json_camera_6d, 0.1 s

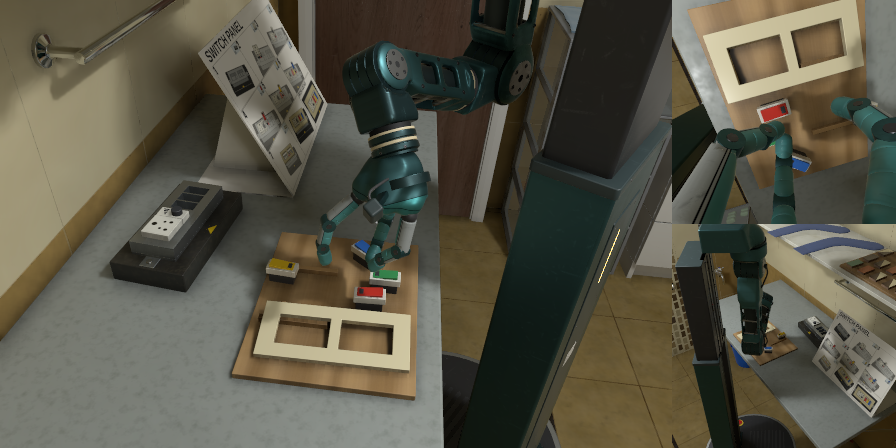R 47 46 755, -20 83 51, -63 -51 58, 36, tips 0 -8 153, 53 31 152, -8 5 153. Base. Camera 572, 2 -81 -59
{"arm": {"position": [0.047, 0.046, 0.755], "rotation": [-0.750, 0.209, -0.628, -0.631, -0.511, 0.584], "gripper": 0.036, "thumb": [0.000, -0.008, 0.153], "index": [0.053, 0.031, 0.152], "middle": [-0.008, 0.005, 0.153]}, "base": [0.000, 0.000, 0.000]}

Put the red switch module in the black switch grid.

{"arm": {"position": [0.067, 0.058, 0.752], "rotation": [-0.872, 0.226, -0.434, -0.485, -0.524, 0.700], "gripper": 0.036, "thumb": [0.000, -0.009, 0.153], "index": [0.053, 0.031, 0.152], "middle": [-0.008, 0.004, 0.153]}, "base": [0.000, 0.000, 0.000]}
